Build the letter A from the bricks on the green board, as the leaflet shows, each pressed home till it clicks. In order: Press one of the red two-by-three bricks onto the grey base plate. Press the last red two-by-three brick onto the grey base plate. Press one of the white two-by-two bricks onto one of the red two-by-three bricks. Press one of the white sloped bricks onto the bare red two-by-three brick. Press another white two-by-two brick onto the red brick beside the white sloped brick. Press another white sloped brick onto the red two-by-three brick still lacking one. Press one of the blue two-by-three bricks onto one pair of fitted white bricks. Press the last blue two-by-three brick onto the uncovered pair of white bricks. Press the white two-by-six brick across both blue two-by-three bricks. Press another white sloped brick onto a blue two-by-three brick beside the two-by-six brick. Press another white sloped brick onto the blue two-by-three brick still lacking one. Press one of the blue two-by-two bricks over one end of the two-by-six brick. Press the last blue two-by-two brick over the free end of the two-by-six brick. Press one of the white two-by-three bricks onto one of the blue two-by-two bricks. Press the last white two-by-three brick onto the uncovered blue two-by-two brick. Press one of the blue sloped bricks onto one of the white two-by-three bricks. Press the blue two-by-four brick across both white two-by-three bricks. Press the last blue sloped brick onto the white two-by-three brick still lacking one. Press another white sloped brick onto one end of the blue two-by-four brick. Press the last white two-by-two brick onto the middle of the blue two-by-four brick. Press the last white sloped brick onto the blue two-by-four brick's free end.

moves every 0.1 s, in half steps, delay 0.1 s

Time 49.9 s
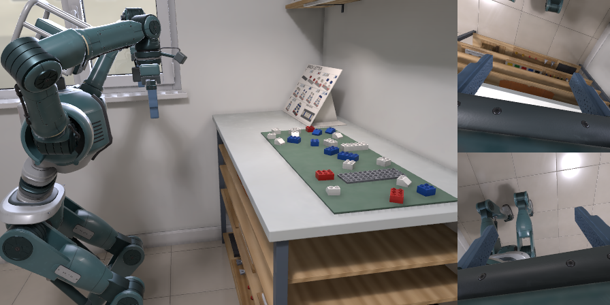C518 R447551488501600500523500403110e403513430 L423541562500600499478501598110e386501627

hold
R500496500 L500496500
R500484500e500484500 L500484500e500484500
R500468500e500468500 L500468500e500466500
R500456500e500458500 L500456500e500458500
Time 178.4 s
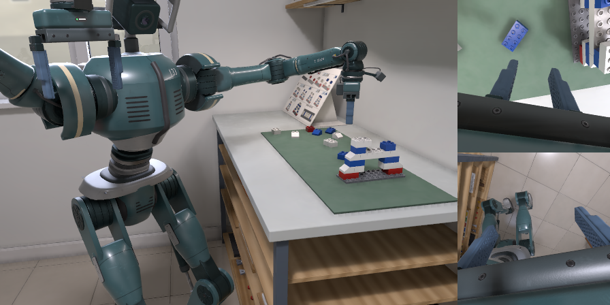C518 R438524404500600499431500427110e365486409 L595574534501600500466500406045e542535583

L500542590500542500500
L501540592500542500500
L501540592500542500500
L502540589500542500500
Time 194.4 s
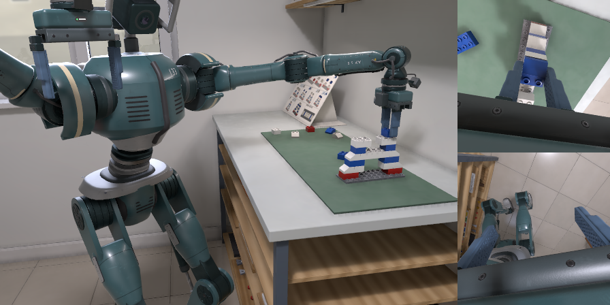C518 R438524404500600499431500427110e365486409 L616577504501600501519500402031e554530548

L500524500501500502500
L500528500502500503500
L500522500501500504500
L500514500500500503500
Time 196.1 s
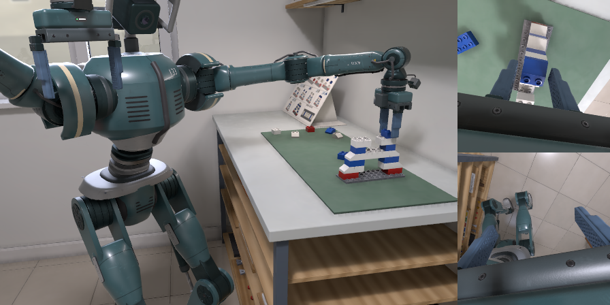C518 R438524404500600499431500427110e365486409 L616577504501600501519501402045e554530548

L492424516498512501500
L484452536498526501500
L478496555500538500500
L475538565501544502500
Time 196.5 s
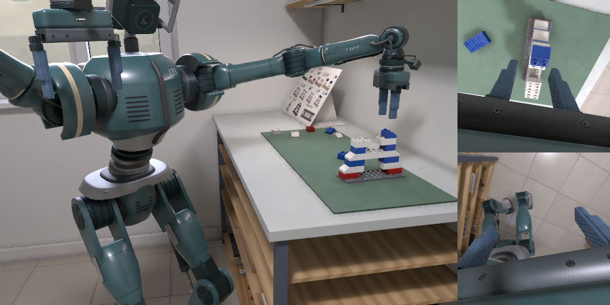C518 R438524404500600499431500427110e365486409 L614564508501600500508500400045e553526551

L475562565501546502500
L473570563500546500500
L473570563498544501500
L473570563498544501500
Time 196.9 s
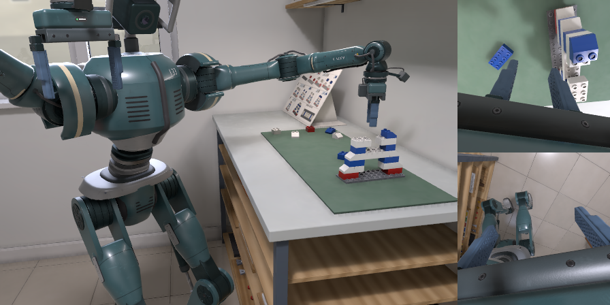C518 R438524404500600499431500427110e365486409 L608577524501600500470501405045e548533573

L473572563500544500500
L475572562500542500500
L476570556500540500500
L483558539500528500500
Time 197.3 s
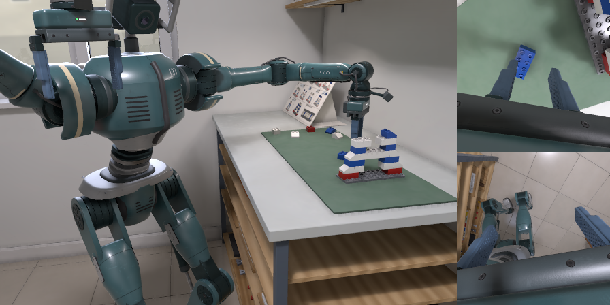C518 R438524404500600499431500427110e365486409 L603591537501600500444501417045e542536583

L490544524501516502500
L495524511
L500506503500502500500
hold
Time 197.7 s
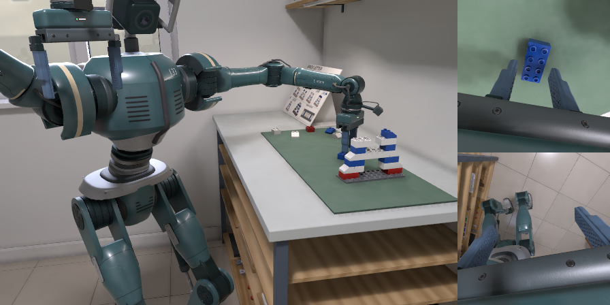C518 R438524404500600499431500427110e365486409 L600601543501600500432501427045e539538587

hold
hold
hold
L500520497
L501536494
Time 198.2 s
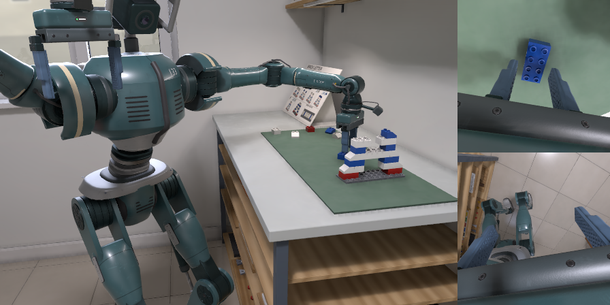C518 R438524404500600499431500427110e365486409 L600601543501600500432501427045e539538587

L500536497
L500526500
hold
L500504500
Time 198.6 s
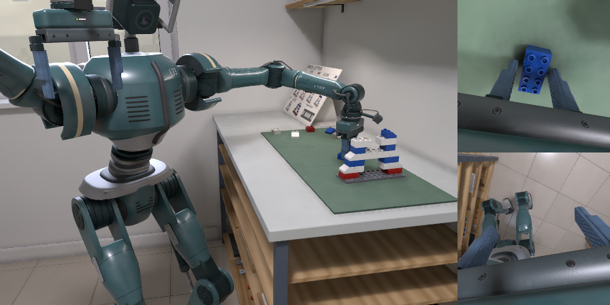C518 R438524404500600499431500427110e365486409 L600608542501600500432501427045e540539586

hold
L500500500
L500498500500498500460
L500498500500498500460
L500500500500500500460
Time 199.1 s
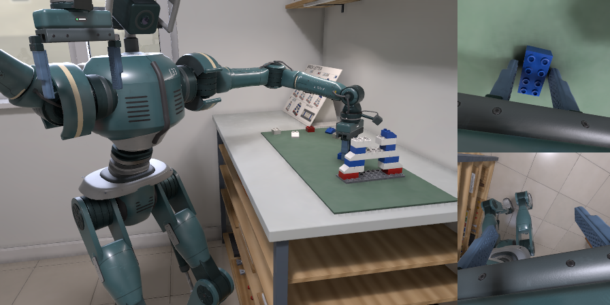C518 R438524404500600499431500427110e365486409 L600608542501600500432501427043e540539586

L500500500500500500466
hold
hold
L500498500
L500484497
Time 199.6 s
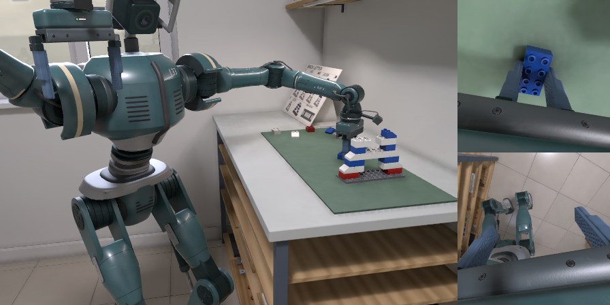C518 R438524404500600499431500427110e365486409 L600608542501600500432501426030e540539586

L501464492500496500500
L502440482500486500500
L502422469500478500500
Re500500500 L505412455500470500500e517480476
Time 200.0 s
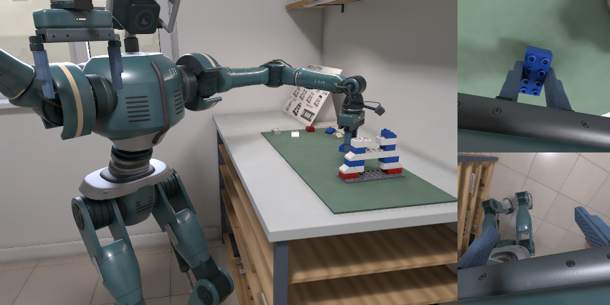C518 R438524404500600499431500427110e365486409 L601595538501600500440501420030e541537585

L505412445500464500500
L505412438500460500500
L504420433501456502500
L506432422501448502500
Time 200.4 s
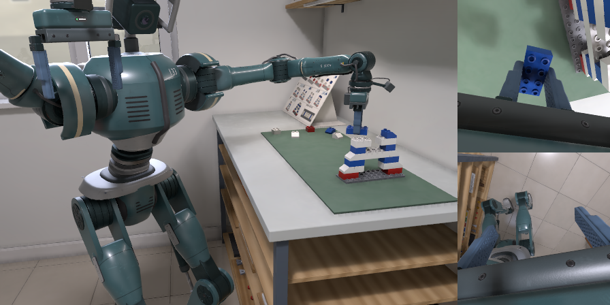C518 R438524404500600499431500427110e365486409 L601578527501600500462500407030e545534579

L508448414500440500500
L508476411502438499500
L509506415502444499500
L506528442499462498500
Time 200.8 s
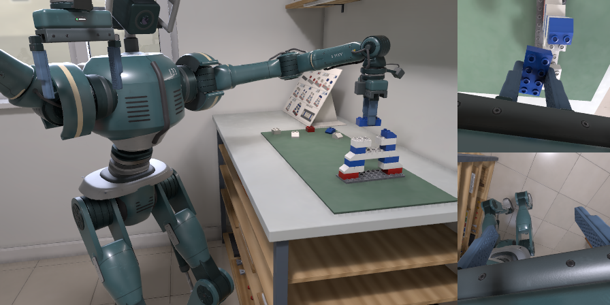C518 R438524404500600499431500427110e365486409 L603570508500600501505501400030e551529563

L503534473499480498500
L501522492
hold
L500502500
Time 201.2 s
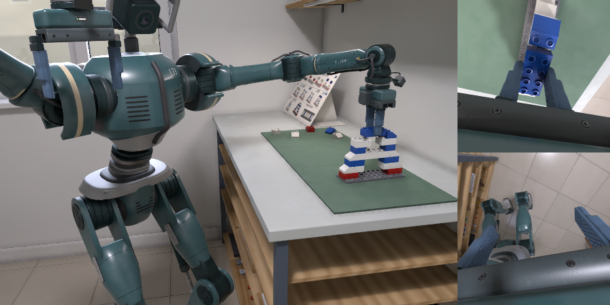C518 R438524404500600499431500427110e365486409 L603576502501600501519500402030e553530557

hold
hold
hold
L502506499
L503510500
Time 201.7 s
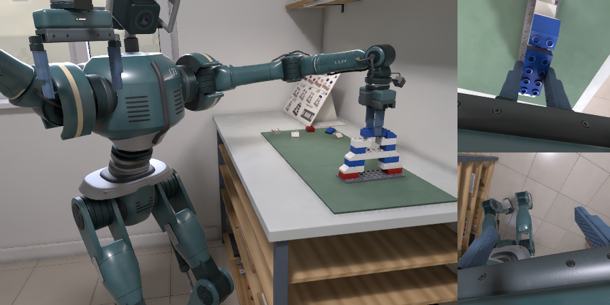C518 R438524404500600499431500427110e365486409 L603576502501600501519500402030e553531557

L504508502
L504504502
L504504499
L503504498501500502500
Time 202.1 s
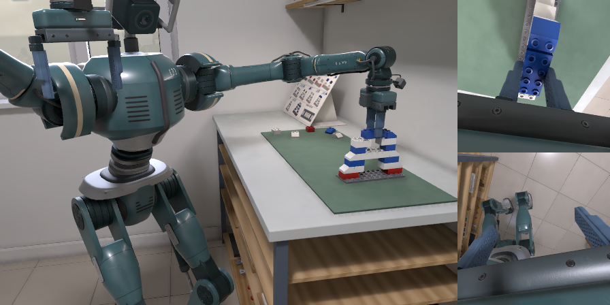C518 R438524404500600499431500427110e365486409 L604577502501600500519500402030e553531557

L500504500
L498506501
L498514501
L500524500500500503500
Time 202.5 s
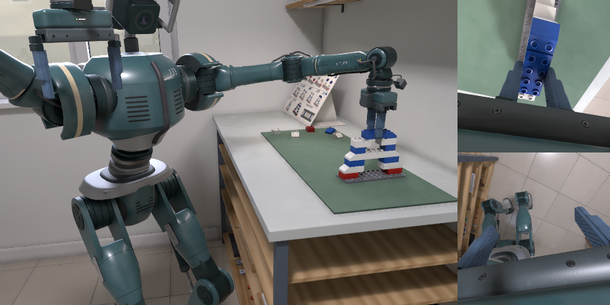C518 R438524404500600499431500427110e365486409 L604577502500600501519500402030e553531556

L500526500501500504500
hold
L500514500
L498504501500500500500
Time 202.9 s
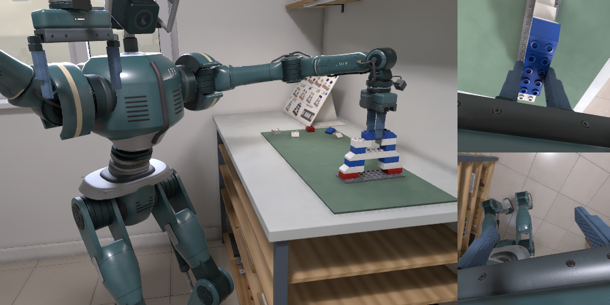C518 R437524404500600499431500427110e365486409 L604578502500600500519500402030e553531556

L498502501
hold
hold
L500500500
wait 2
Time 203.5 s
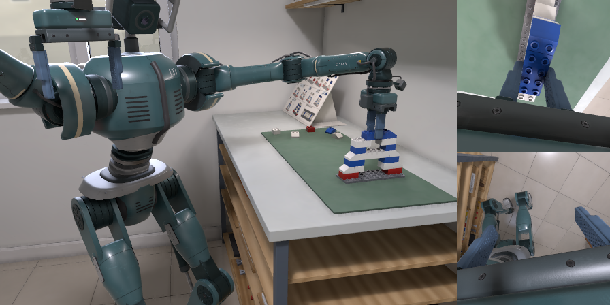C518 R438524404500600499431500427110e365486409 L604578502500600500519500402030e553531557

hold
L500500500500500500515
hold
hold
hold
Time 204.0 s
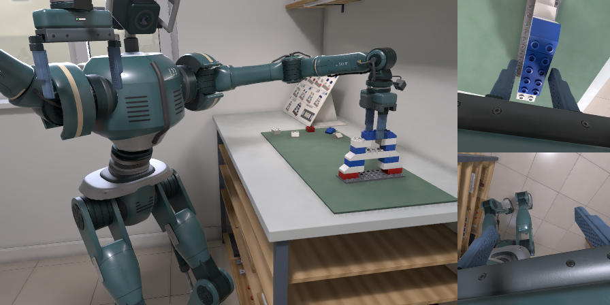C518 R438524404500600499431500427110e365486409 L604578502500600500519500402045e553531557

L500498500
L500488500
L500472503
L501448512
L502430523500498500500
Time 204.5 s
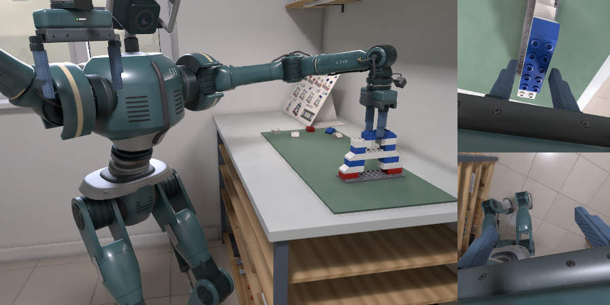C518 R438524404500600499431500427110e365486409 L604575502500600500519500402045e553530557

L503438549500494500500
L504460578500490500500
L507490596500488500500
L508516597500488500500
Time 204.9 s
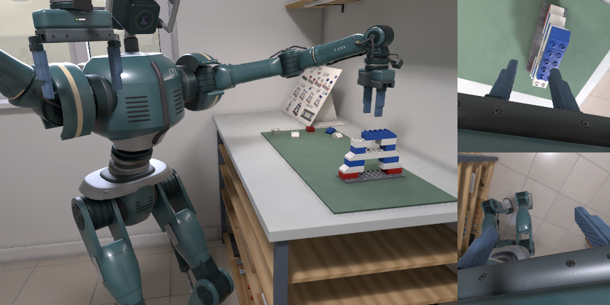C518 R438524404500600499431500427110e365486409 L605562515501600500524500403045e550528566

L508530597501488502500
L508536595501490502500
L507538593500490500500
L507538593500490500500
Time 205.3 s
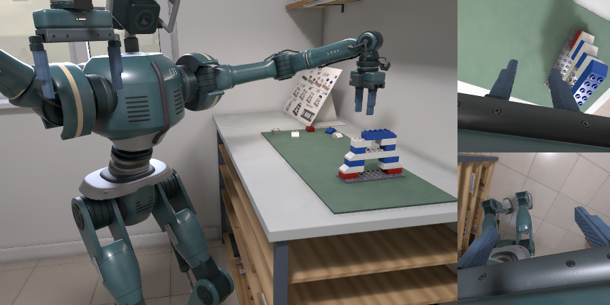C518 R438524404500600499431500427110e365486409 L607569537500600500532500405045e545532578

L508538595500488500500
L508540595500488500500
L507538593500490500500
L507538593502490499500
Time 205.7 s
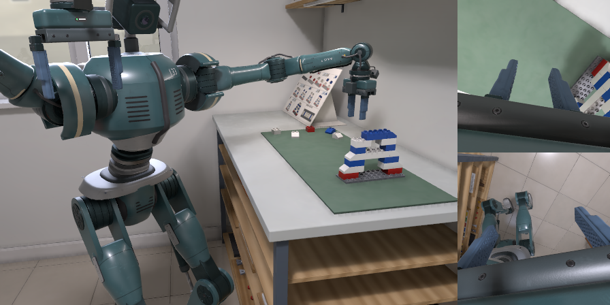C518 R438524404500600499431500427110e365486409 L609577558500600500541500409045e539535587

L507538593502488499500
L508538595500488500500
L508538595500490500500
L507538593500490500500
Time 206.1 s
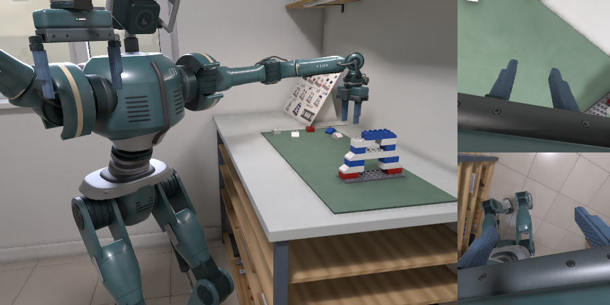C518 R438524404500600499431500427110e365486409 L611585579500600500548500412045e536536591

L508540587500490500500
L509542582500490500500
L506538564502492499500
L504530541
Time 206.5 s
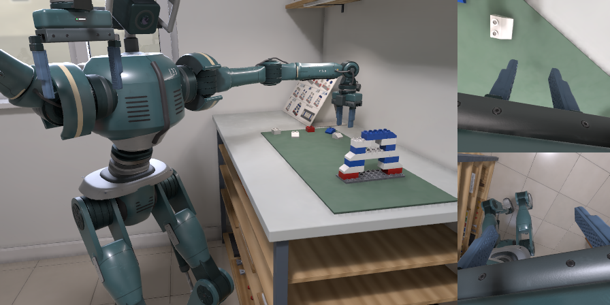C518 R438524404500600499431500427110e365486409 L612593596500600500554500416045e538537589

L502518520502498499500
hold
hold
hold
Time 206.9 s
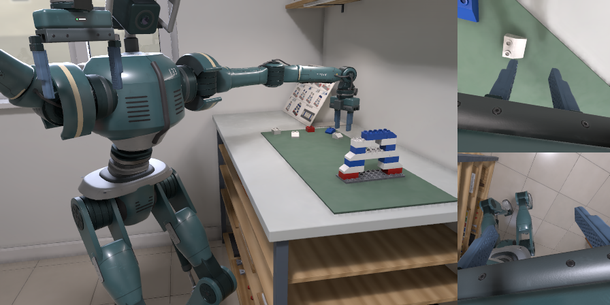C518 R438524404500600499431500427110e365486409 L613598602500600501556501417045e539538587

hold
B496504500
B487511500
B476519500
B468525501
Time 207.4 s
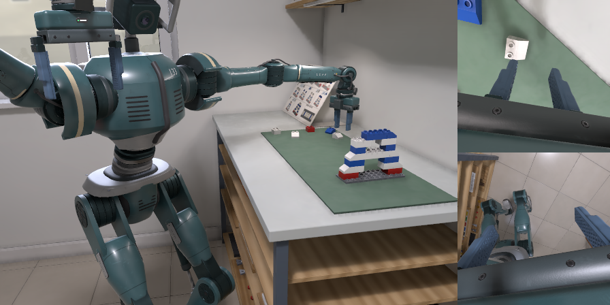C518 R438524406500600500431500428110e365486412 L613597605500600501556501417045e539538590

B465528501
B466528500
B470525500
B478518500
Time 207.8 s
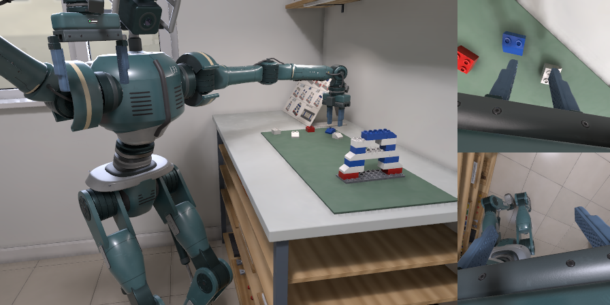C518 R435524426500600499431500427110e362486430 L610598624500600501556501417045e536538609

B488510500
L499498496500500500500
hold
hold
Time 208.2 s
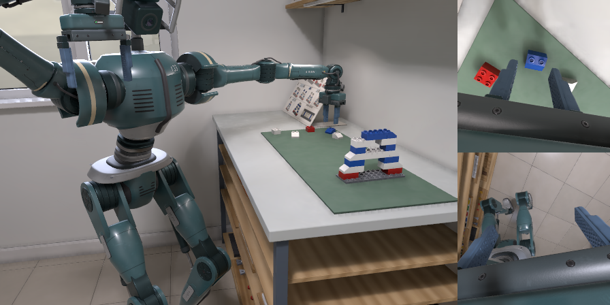C518 R434524435500600499431500427110e361486439 L609598633500600501556500417045e535538618

hold
L501502502
hold
hold
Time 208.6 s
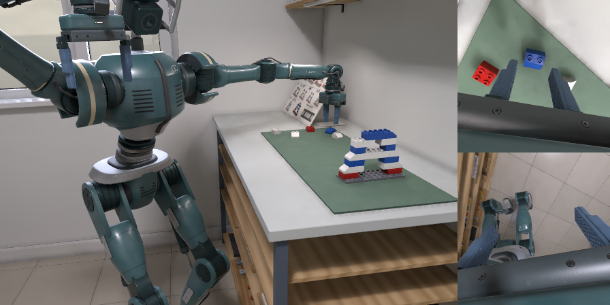C518 R434524434500600499431500427110e361486438 L609598632500600501556500417045e535538617

hold
L499516498
L498532497
L499536498
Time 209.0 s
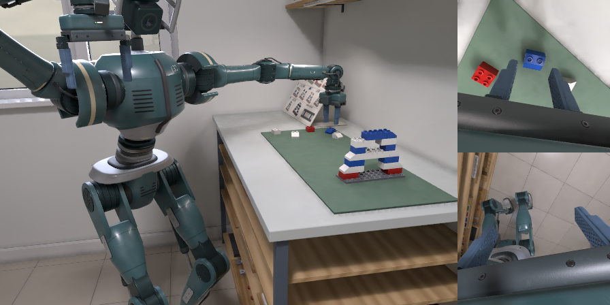C518 R434524434500600499431500427110e361486438 L609599632500600501556500417045e535538617

L500534500
L500528500
L500520500
L500510500
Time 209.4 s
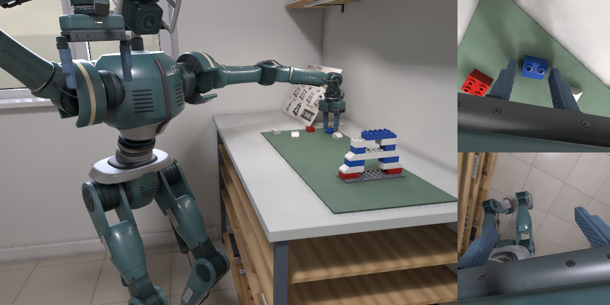C518 R434524434500600499431500427110e361486438 L609607632500600501556501417045e536540616

hold
hold
L500500500500500500460
L500500500500500500460
L500500500500500500460
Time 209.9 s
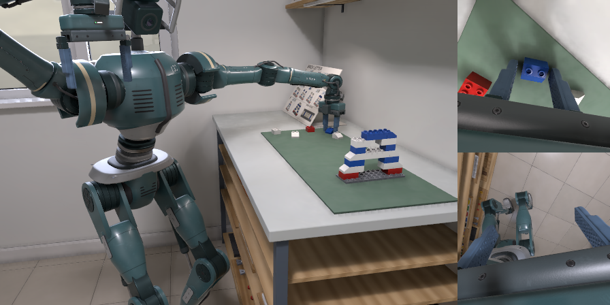C518 R434524434500600499431500427110e361486438 L609608632500600501556500417045e536540616

L500500500500500500464
hold
hold
L500498500
L500486493
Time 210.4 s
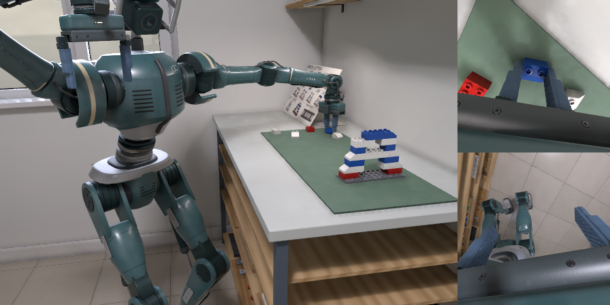C518 R434524434500600499431500427110e361486438 L609608632500600501556500417031e536540616

L496472481500502500500
L493460459500504500500
L489454436500506500500
L488454418500508500500
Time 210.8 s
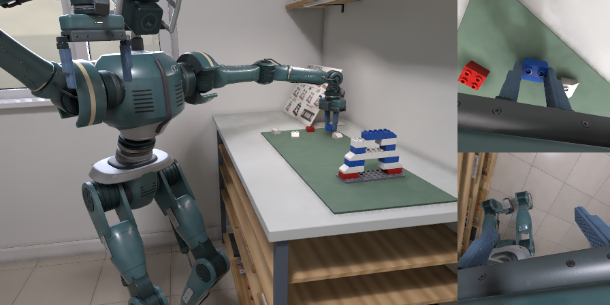C518 R434524434500600499431500427110e361486438 L608602627501600501555500416031e533538620

L487456409500508500500
L486460407500508503500
L485462406500508503500
L485464403500508500500
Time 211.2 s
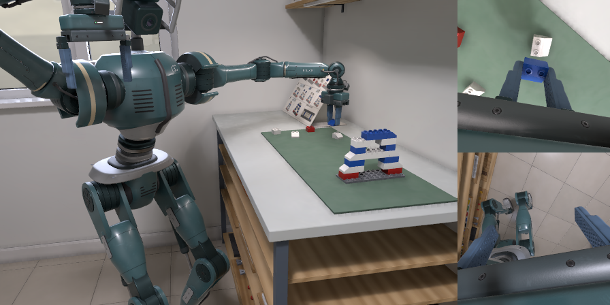C518 R434524434500600499431500427110e361486438 L605592608501600501550501413031e531537622

L486466404500508500500
L488468403498508501500
L488468400498508501500
L487470402500510500500
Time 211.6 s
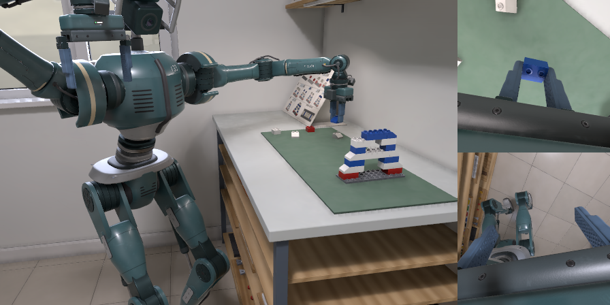C518 R434524434500600499431500427110e361486438 L602585586501600501544500410031e534536619

L485470403500510500500
L485472403500508500500e528490456
L487472402500508500500e529486450
L487474402500508500500e530486445
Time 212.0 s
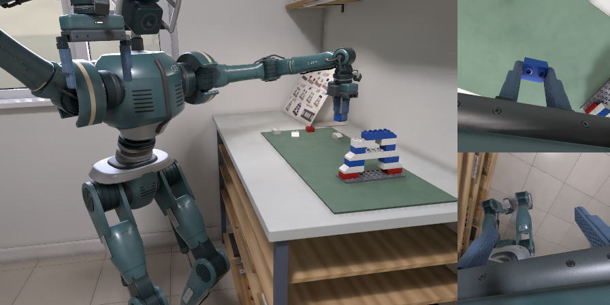C518 R434524434500600499431500427110e361486438 L599578564501600501538500408031e540535610

L487476402500508500500
L488478400500510500500
L488478400500510500500
L486480400500508500500
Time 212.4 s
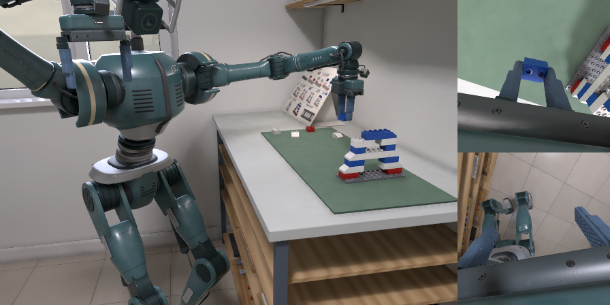C518 R434524434500600499431500427110e361486438 L596573542501600501532501405031e546533597

L486482400500508500500
L487486399499510498500
L487492399499508498500
L487502402500508500500
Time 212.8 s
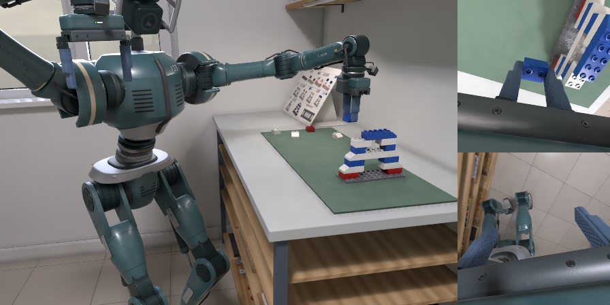C518 R434524434500600499431500427110e361486438 L592569520501600501525501403031e550530580

L488514410500508500500
L492526440
L496532471497502500500
L500522490
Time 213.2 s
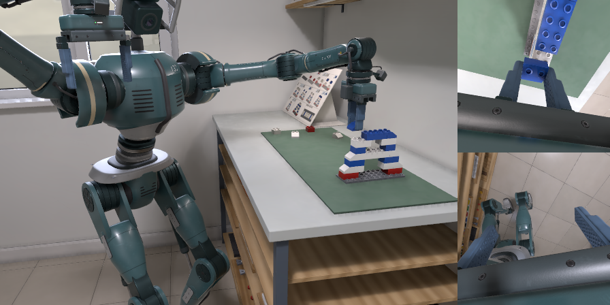C518 R434524434500600499431500427110e361486438 L589573500501600501520501402031e551531564

L500506497500502500500
hold
hold
L504498502
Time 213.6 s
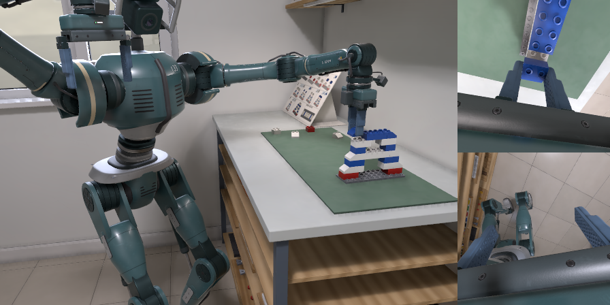C518 R434524434500600499431500427110e361486438 L589575499501600501519500402031e551532563

L507498500
L510502497
L509508499500502500500
L504506499
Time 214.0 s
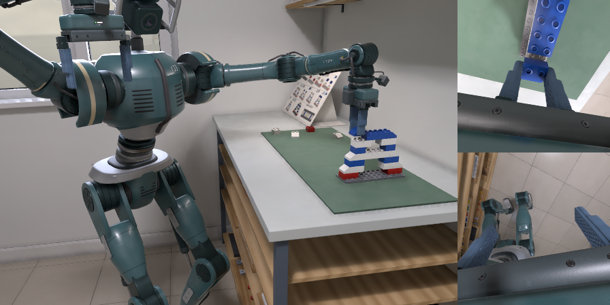C518 R434524434500600499431500427110e361486438 L591575499500600501519500402031e551532562

L502502499
hold
hold
L503508500500500503500
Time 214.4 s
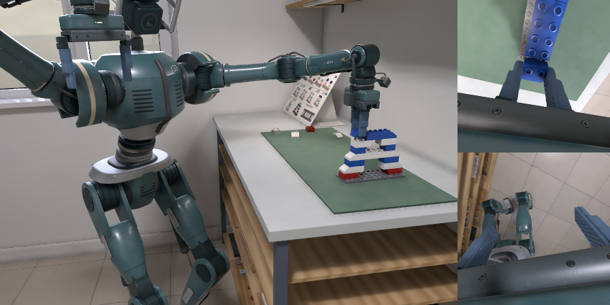C518 R434524434500600499431500427110e361486438 L591575499500600501518500402031e551532562

L503516500
L504512502
L505504504
L506504501500498500500
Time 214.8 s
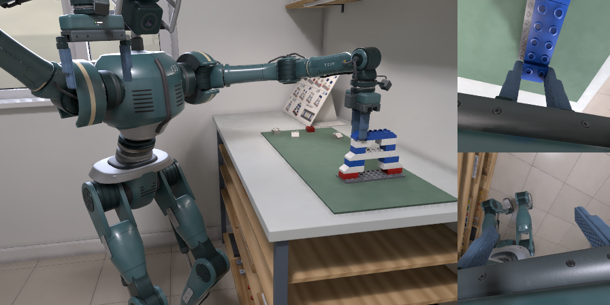C518 R434524434500600499431500427110e361486438 L592577499499600500518500402031e551533561

L503504498
L499502498
L498504501
L498514501
